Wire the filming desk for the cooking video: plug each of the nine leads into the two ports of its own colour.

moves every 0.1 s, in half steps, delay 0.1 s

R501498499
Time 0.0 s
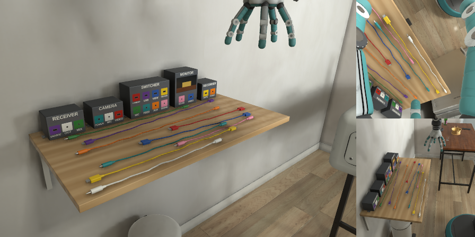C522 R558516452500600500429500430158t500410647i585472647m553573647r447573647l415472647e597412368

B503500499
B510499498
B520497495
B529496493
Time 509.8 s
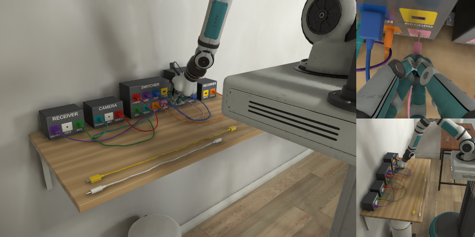C522 R495587519455582535587549497003t500492650i506497651m511505652r502508650l497500649e546446453

hold
R499498501
R495498507
R492498509
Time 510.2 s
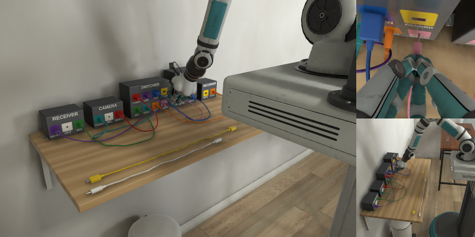C522 R494587519455582536587549498003t500492650i506497651m511505652r502508650l497500649e546446453

R494496508
R498496504500500500500
hold
Rm458452429
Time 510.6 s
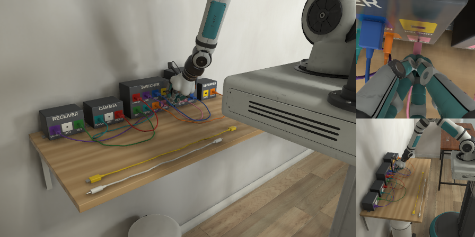C522 R493587520455582535587549497003t500492650i506497651m511505652r502508650l497500649e545447453

hold
Rr529450434
hold
hold
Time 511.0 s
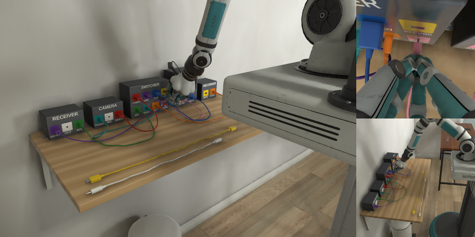C522 R493587521455582535587549497003t500492650i506497651m511505652r502508649l497501649e545447453

hold
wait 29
R497500503
R494500508
R492498509
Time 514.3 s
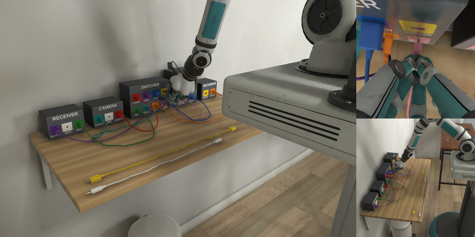C522 R493587521455582535587548497003t500492650i506497651m512505652r503508649l497501649e545447453

R491498511l554513435
R492500512i443519432
R492498512t500543462i445519440m457455437r525452443l551512443
R491500514t500540467i448518448m459457445r523455451l548511451
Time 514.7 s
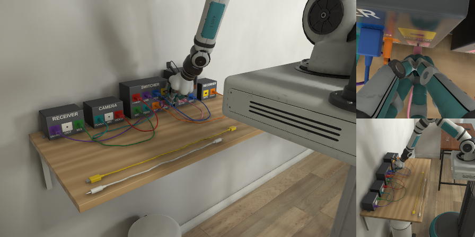C522 R492587522456583535588548497004t500492649i507497651m513504652r504507649l497502649e545448453

Rt500535473i454516459m463461457r521459462l542510462
Rt500529479i462514470m468467468r517465472l534508472
Rt500523485i470512480m474474478r513472481l526506482
Rt500516490i480510488m480482486r507480489l516503490
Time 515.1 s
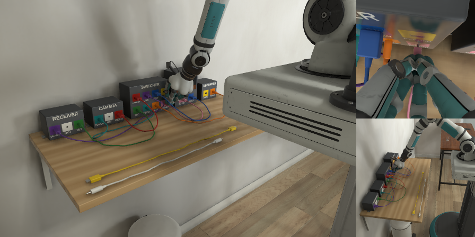C522 R492587522456583535588548497004t500492650i507497651m513505652r504508649l496502649e545448453

Rt500509494i491507495m487491493r501489495l506500497
Rt500508495i493507496m488492494r501490496l504499497
Rm488491493
Rt500509495m488491493r502490495
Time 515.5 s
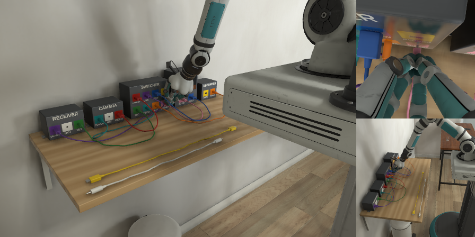C522 R492587522456583535588548497007t500490650i508497651m514506653r503508649l493500650e545448453

Ri493507496l506501496
Rt500508495i494508496m489490493l506501496
hold
Rr502490496l505501497
hold
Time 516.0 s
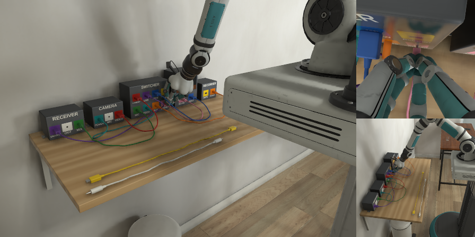C522 R492587523456583535588548497007t500490649i508497651m515507652r503508649l493500649e545448453

Rt500507495i494508496m490490493
Ri495508496
R494500505
R499500501t500507496
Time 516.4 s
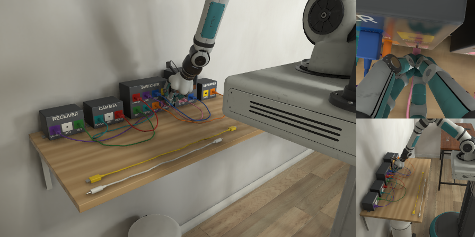C522 R492587523456583535588548497008t500490648i508498651m514508652r502509650l492501649e545448453

R502500496t500506497m492489494r502490496
Rt500501498i500506498m495494496r499495498l500499499
Rt500493498i507504498m500501496r494502498l492496499
Rt500490498i511503497m503505495r490509499l487495498
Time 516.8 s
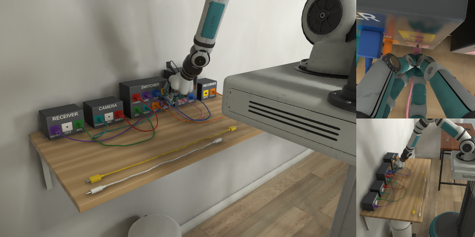C522 R492587522456582536587548497008t500489648i508498651m515507652r502508650l492500649e545448453

Ri511502497r488510498
Rr491508495l493497499
R503498497501498501500t500499500m499501498r492505495l497498500
R509496498507490502500t500497500i506499500m499503499r490505496l497498500
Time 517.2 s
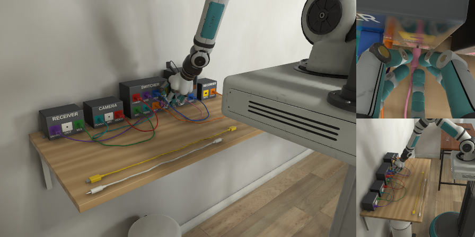C522 R492587522455582536587549498024t500480646i517499647m519513648r494516646l481496646e545448453

R513496497511482503500i504499500m499503499r490504498
R511496498512478505500i502497500m498503500r496501502
R510496499512478505500t500500501i500497500m497502500r501499504
R509496498512478505500i499497500
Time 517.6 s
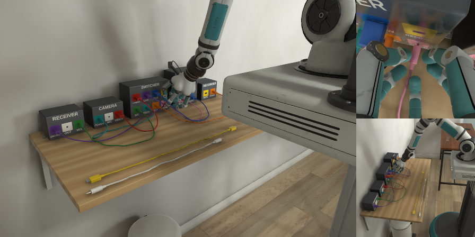C522 R493586522449579536586550511032t500477646i522498647m517516647r484520643l479494646e547448454

R506498498512478505500m498500500r503498502l501499500
R504498499513478502500t500501500
R503498500511480503500i500499500m499500500l501500500
Rm499500500r501499500
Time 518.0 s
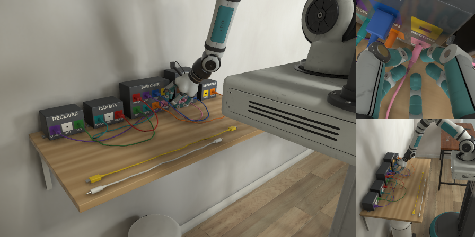C522 R494586522442574534581551529028t500478647i521495647m514517647r487518647l479493646e550450457

Rm499500500
Ri499499500m499500500
Rt500501500m499500500
R501500499m499500500
R499502499
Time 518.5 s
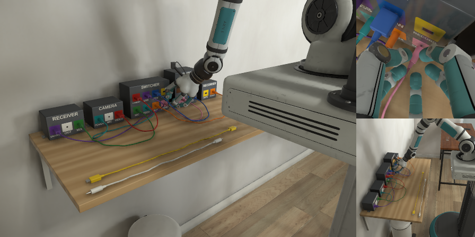C522 R494586522439572533579551534027t500479647i520494647m513517647r488517647l479494646e551450458

R497504500
R499504501
R499502501
hold
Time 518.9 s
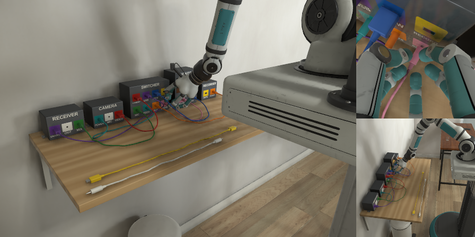C522 R493587522439572533579551534026t500479647i520494647m513517647r488517647l479494646e550451458

hold
R501498499t500503500i497501500m498498500r501498500l502500500
Rt500505500i495502500m497496500r503496500l504501500
Rt500505500i495502500m497496500r503496500
Rt500505500i494502500m497496500r503495500l504501500
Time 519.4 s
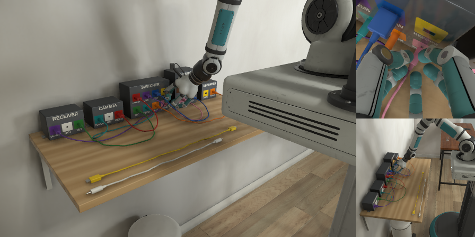C522 R493587522439572533579551534020t500483647i517495647m511515647r489515647l482494646e550452458

Rt500505500i494502500m497496500r503495500l504501500
Rt500505500i494502500m497496500r503495500l504501500
Rt500505500i494502500m497495500r503495500l505502500
Rt500505500i493502500m496495500r504495500l505502500
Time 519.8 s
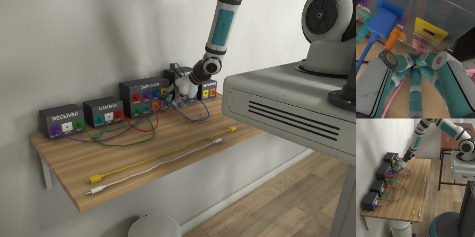C522 R493587522439572533579551534009t500488647i511497648m508511647r493510647l486495647e550452458

Rt500506499i492502501m496494499r504494501l505502500
Rt500507499m495492501r501499498l502501499
Rt500505497i491502495m495493497r504494495l505502497
Rt500505496i491502492m495493494r505493494l506502496
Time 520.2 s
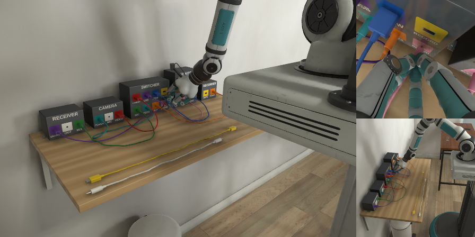C522 R493587522439572533579551534005t500490649i510497651m507510651r494509649l487496648e550451458

Rm496493492
R501500499r505493496
Ri492503495m495494495l506503497
hold
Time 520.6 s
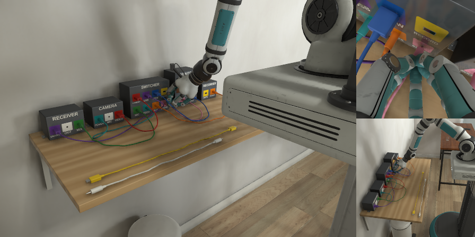C522 R493587522439572533579551534004t500491647i509498648m506509648r494508648l488495647e550452458

R500498500t500504498r504494496
Ri492503496
Rr503493496
Ri493503496m494493496
R499498501
R496498504
R495498507t500503498
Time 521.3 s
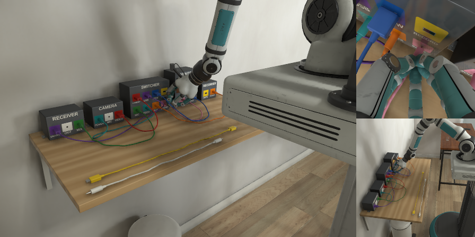C522 R493587523439572532579551534005t500491647i509498648m506510648r493509648l488495648e550452458

R494498508t500503497
R492498509m494493495
R491498511i494503496
R489496512r505493495
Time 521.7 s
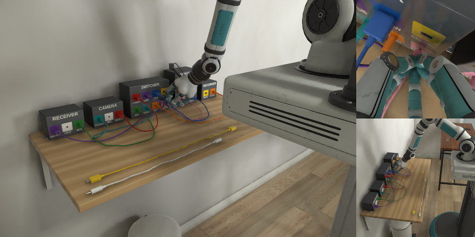C522 R492587524439573532579551534006t500490646i509498648m504509648r491509649l487494648e549452458

Ri494503496
R490498509
Rt500502499i494503497
hold
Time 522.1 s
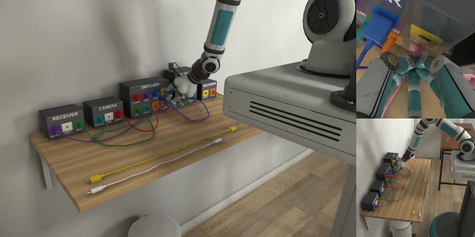C522 R492587524439573532579551534006t500491645i509499648m503509647r490510649l486495648e549453458

Ri495503497
Rm496493496
R492498509
R492498512
R491500514m495494496
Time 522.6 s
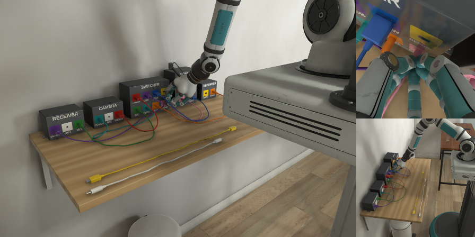C522 R492587524439573532579551534005t500491646i510499648m502509647r490509648l485495648e549453459

R489500512r506493495
R489500512504500502500
R489500512m496494497
Rm497494497
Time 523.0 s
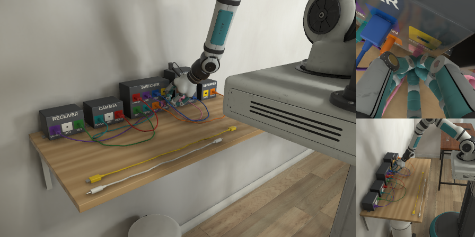C522 R492587525439573532579551535005t500491645i510500648m501509647r489509648l484494649e549453459

Ri495502497
R491500511
R494500508
R497500505
Ri495502497
hold
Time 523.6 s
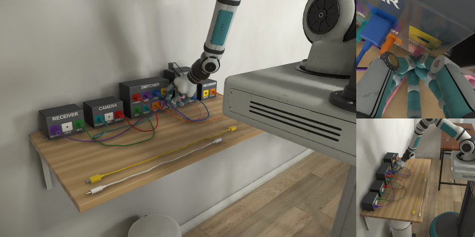C522 R492587525439573532579551535005t500491645i510499648m501509647r489509648l484494649e549453459

Ri496502497r506493496
Rm498494497
hold
R492498509
R489498512
R486498518
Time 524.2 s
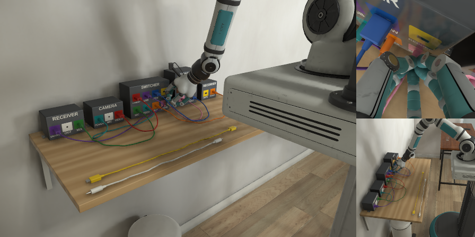C522 R492587525439573532579551535004t500491645i511499647m502508647r489509648l484494649e549453459

R485500519r506493495l510504495
Rm498495497
hold
hold
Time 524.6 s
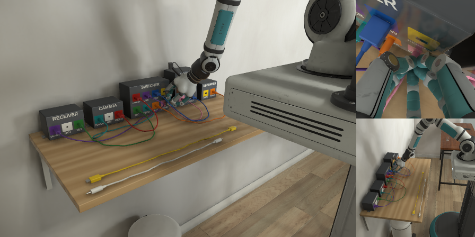C522 R492587525439573531579550535005t500492645i511499647m500507646r487509648l483494649e549453459

R489500518i496502497m498496498
R492500518
R492500515
R494500514
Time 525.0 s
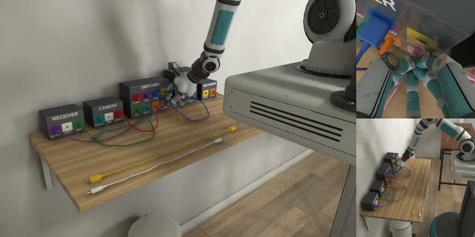C522 R492587525439573531579551535004t500492645i511500647m500506646r487509648l482494649e549453459

hold
hold
R491500516
R489498521
R486498523t500502499
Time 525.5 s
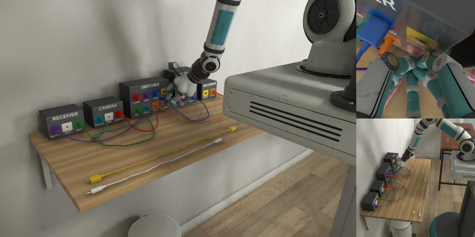C522 R492587525439573531579551535004t500492645i511500647m500506646r487509648l482494649e549453459

R484500525
R484500525r509493495
Rr510493495
hold
